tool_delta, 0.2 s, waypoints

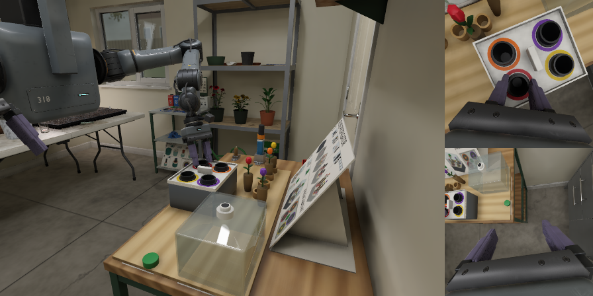R -351 149 379, 49 87 3, -22 15 -96, 94. L -71 317 804, 21 92 -32, -83 0 -56, 42. Base. Camera 436, 0 32 95, 100 0 0

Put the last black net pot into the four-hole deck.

L499500500500500500512 B500500500
